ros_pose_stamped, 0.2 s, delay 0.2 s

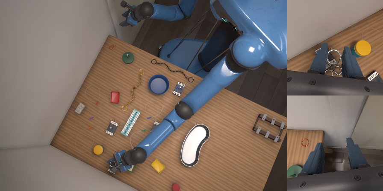R 432 -289 143, 48 -36 -80, -59 -80 0, 46. L 788 425 150, 69 0 -72, 0 -100 0, 31. Base. Camera 564 356 1526, -5 -14 -99, -92 39 -1
right_pose: {position: {x: 0.4316, y: -0.2886, z: 0.1431}, orientation: {x: 0.902, y: -0.297, z: 0.298, w: 0.099}}
right_gripper: {position: 0.0464}
left_pose: {position: {x: 0.7876, y: 0.4245, z: 0.1502}, orientation: {x: -0.929, y: -0.002, z: -0.371, w: 0.000}}
left_gripper: {position: 0.0309}
base: {forward: 0.0000, left: 0.0000, turn_left: 0.000}

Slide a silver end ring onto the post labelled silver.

right_pose: {position: {x: 0.4315, y: -0.2888, z: 0.1432}, orientation: {x: 0.902, y: -0.297, z: 0.298, w: 0.099}}
left_pose: {position: {x: 0.8015, y: 0.4432, z: 0.1188}, orientation: {x: -0.928, y: -0.017, z: -0.372, w: 0.008}}
left_gripper: {position: 0.0189}
base: {forward: -0.0001, left: 0.0001, turn_left: 0.000}
